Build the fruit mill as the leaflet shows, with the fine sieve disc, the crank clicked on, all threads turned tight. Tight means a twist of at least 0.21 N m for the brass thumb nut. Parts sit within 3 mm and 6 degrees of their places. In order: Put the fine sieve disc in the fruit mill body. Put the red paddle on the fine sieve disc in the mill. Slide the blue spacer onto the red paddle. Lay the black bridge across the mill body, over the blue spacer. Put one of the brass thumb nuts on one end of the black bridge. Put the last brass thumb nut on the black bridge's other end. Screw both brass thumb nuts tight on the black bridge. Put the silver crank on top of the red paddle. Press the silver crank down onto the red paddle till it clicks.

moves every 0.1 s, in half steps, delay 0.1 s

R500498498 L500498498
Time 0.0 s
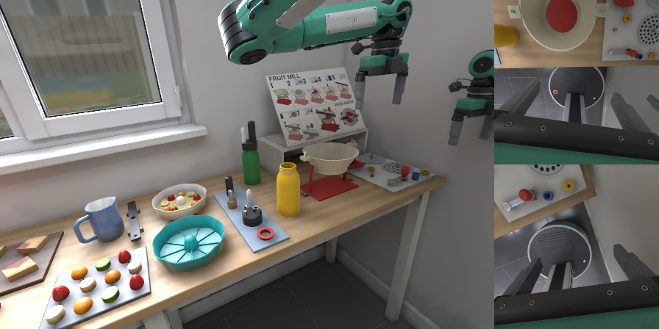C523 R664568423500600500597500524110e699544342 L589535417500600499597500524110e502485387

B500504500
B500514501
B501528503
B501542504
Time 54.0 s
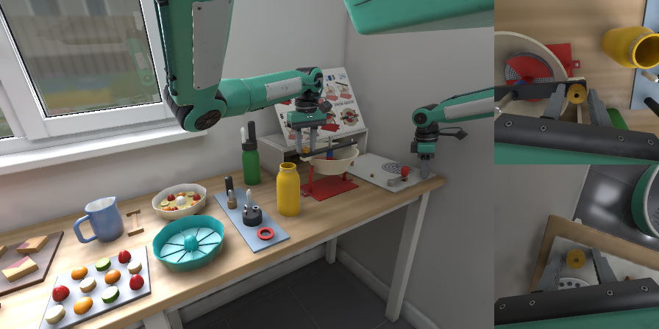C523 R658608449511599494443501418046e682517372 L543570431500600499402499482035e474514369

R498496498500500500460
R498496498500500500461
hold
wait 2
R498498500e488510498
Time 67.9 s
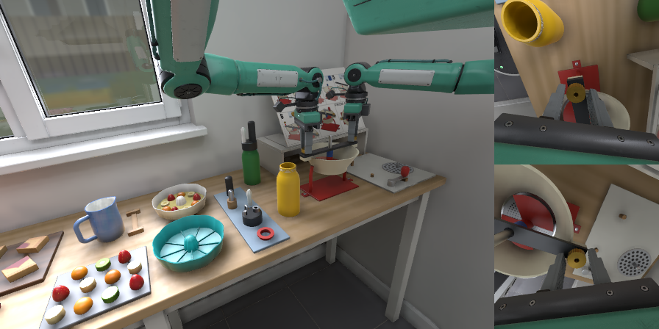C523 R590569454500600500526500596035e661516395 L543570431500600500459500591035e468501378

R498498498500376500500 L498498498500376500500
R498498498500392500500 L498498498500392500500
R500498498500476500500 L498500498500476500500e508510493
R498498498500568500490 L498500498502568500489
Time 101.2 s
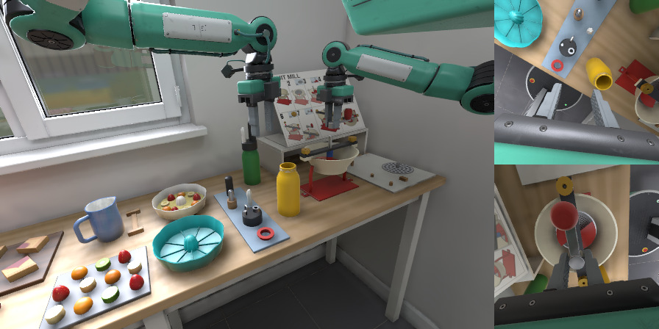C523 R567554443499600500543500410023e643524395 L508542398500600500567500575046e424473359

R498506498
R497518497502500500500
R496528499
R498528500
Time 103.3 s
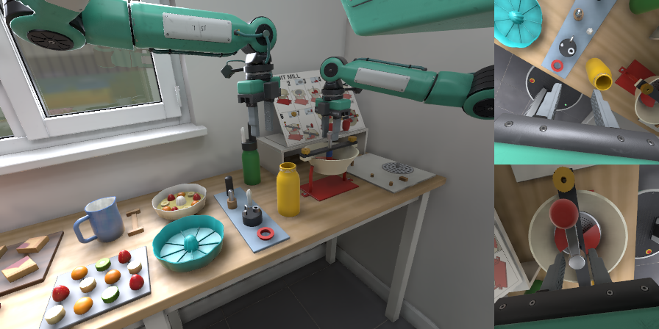C523 R566564443499600501543501410036e642526392 L507542398500600500567500575046e424473359

R500484498
R502474498
R502470498
R500472498
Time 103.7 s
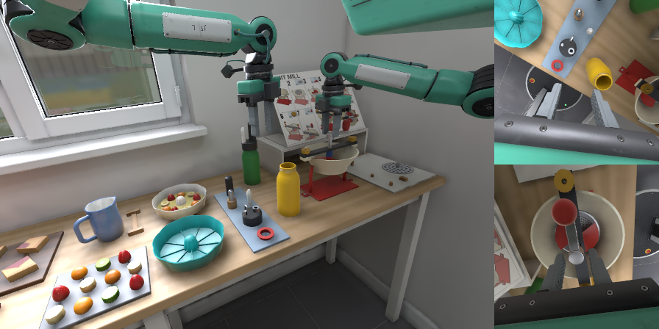C523 R566559443499600501543501410036e642526393 L507542398500600500567500575046e424473359

R500480498
hold
hold
R500500498500500500464
hold
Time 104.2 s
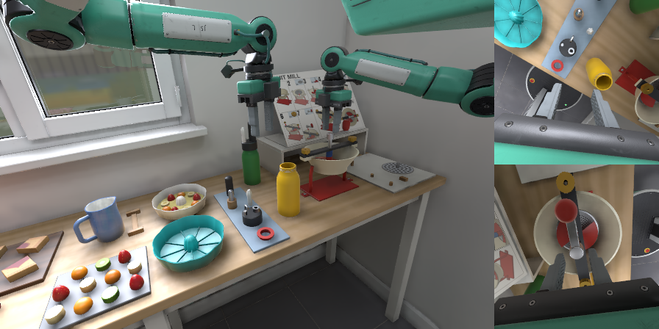C523 R566557443499600501543501410036e642525393 L507542398500600500567500575046e424473359

hold
hold
hold
R503506497e501494504
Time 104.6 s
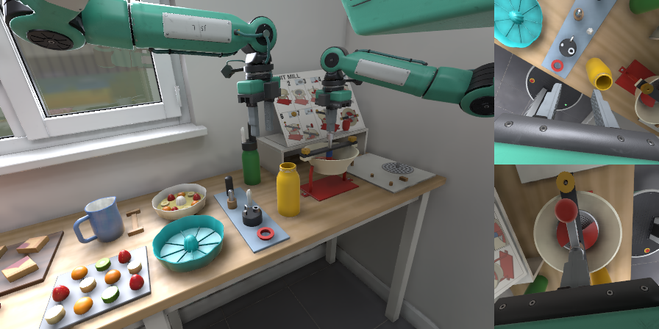C523 R566557443499600501543501410000e642525393 L507542398500600500567500575046e424473359

R503512497
R502516498
R500518498
R500524498
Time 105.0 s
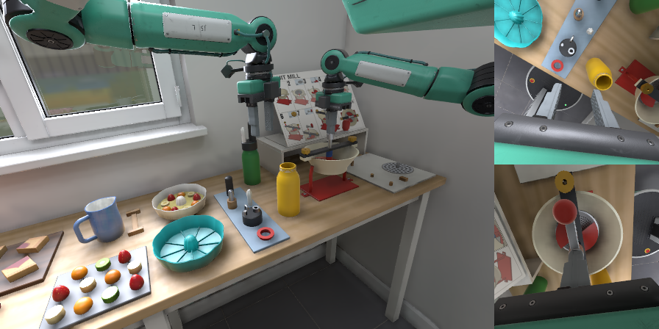C523 R566559443499600501543502410000e642525393 L508542398500600500567500575046e424472359

R502530498
hold
hold
hold
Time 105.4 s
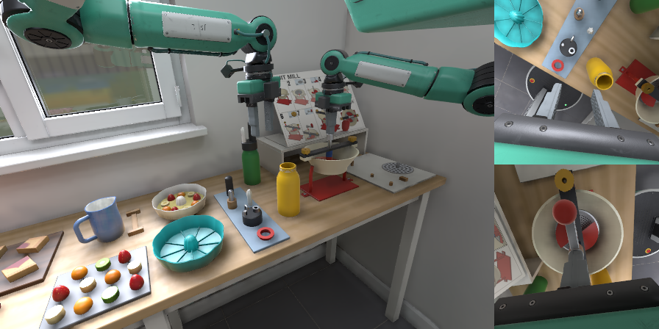C523 R566559443499600501543501410000e642525393 L507542398500600500567500575046e424473359

hold
R504508499
R504490499500500500540
R504486501500500500540
R502486498502500500540
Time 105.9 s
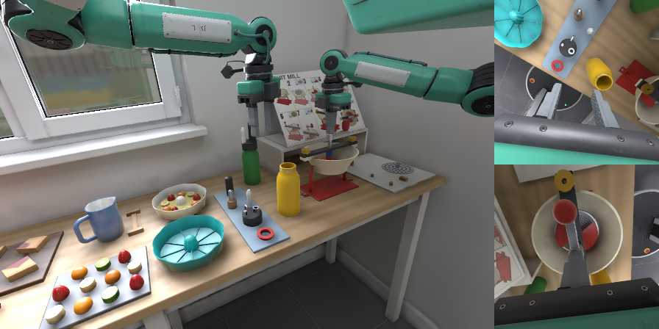C523 R566558444499600500543501410000e642525393 L507542398500600500567500575046e424473359

R501494494502500500540
R501496494502500500540
R501498496500500500540
R500500500500500500520
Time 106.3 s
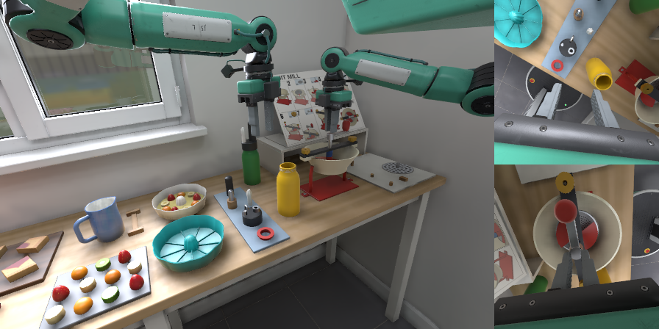C523 R566557443499600501543501410044e642525393 L507542398500600500567500575046e424472359

R500500500
R500496498
R501484496
R504470499e509480524
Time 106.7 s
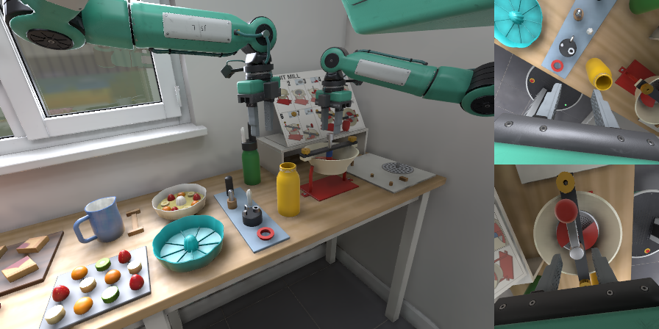C523 R566557443499600501543501410046e642525393 L507542398500600500567500575046e424472359

R517460506e530460541
R534454515e549444549
R558456525498500500500e566434545
R577460533e578428537
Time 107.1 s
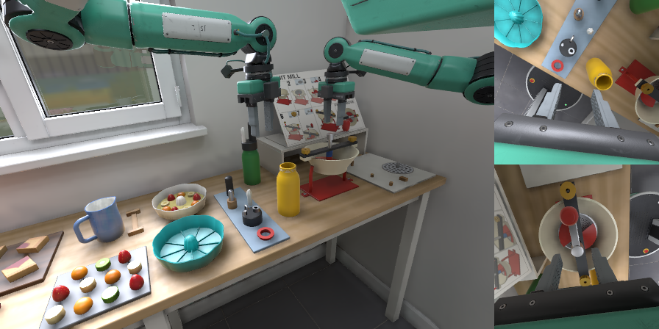C523 R571549446499600501543502410046e652514402 L507542398500600500567500575046e424473359

R588466537e581432523
R590472540e570448509
R588480539e556464496
R580488535e545472491
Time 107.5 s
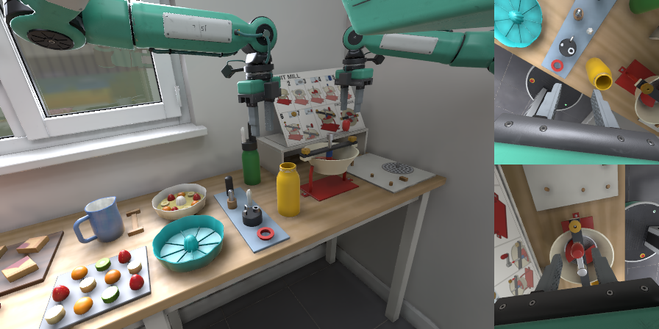C523 R589542454499600501543501410046e668503404 L508542398500600500567500575046e424473359

R560494525
R539498517
R519498506
hold
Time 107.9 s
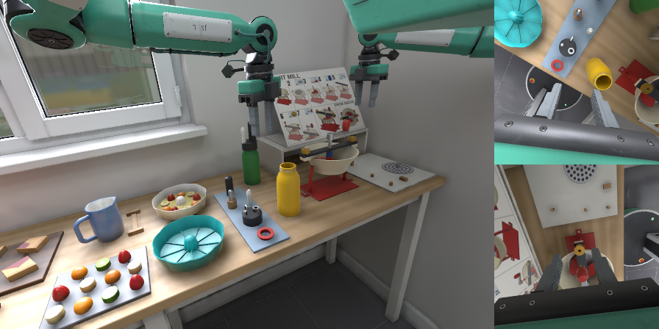C523 R601541459499600501543501410046e674500402 L508542398500600500567500575046e424473359

hold
hold
hold
hold
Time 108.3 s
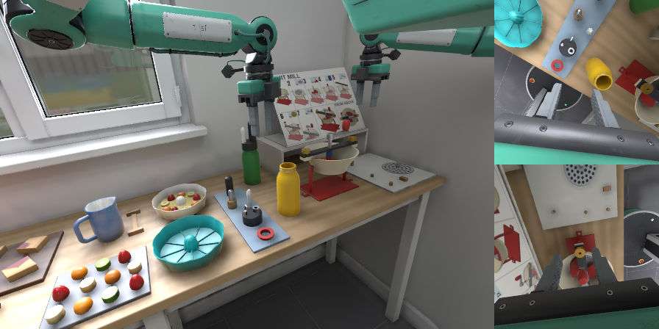C523 R601541459500600501543501410046e674500402 L508542398500600500567500575046e424473359

hold
hold
hold
hold
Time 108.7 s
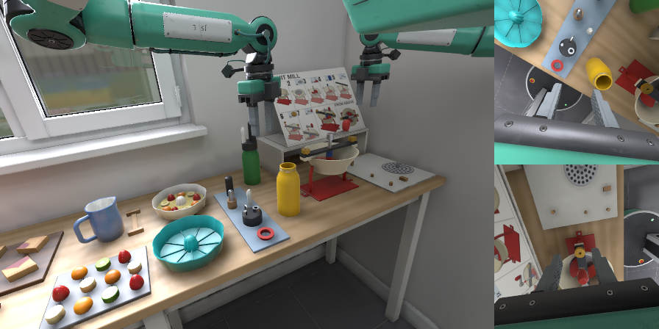C523 R601541459500600501543501410046e674500402 L508542398500600500567500575046e424473359

hold
hold
hold
hold
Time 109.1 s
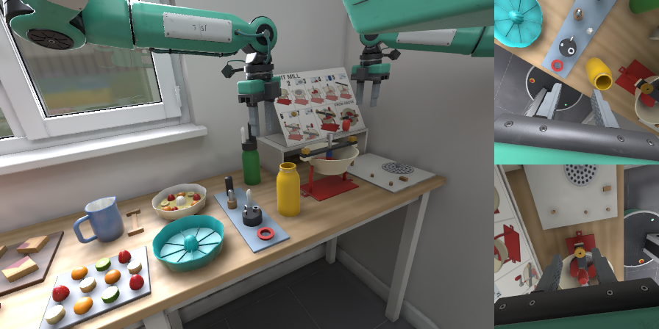C523 R601541459500600501543501410046e674500402 L508542398500600500567500575046e424473359

done
